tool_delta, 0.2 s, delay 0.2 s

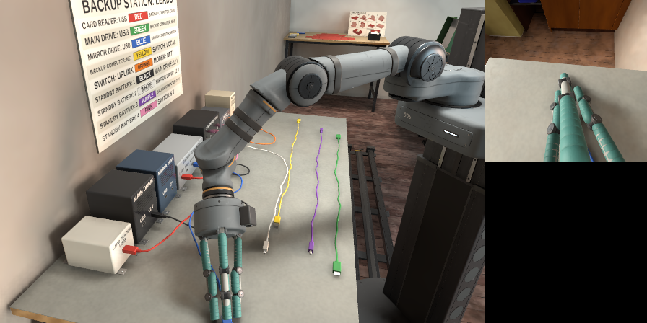R -24 529 451, 10 67 -74, -81 -37 -44, 31. Base. Camera 552, 1 45 89, 100 -1 0

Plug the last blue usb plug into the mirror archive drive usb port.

R497499502500500500469 B500500500
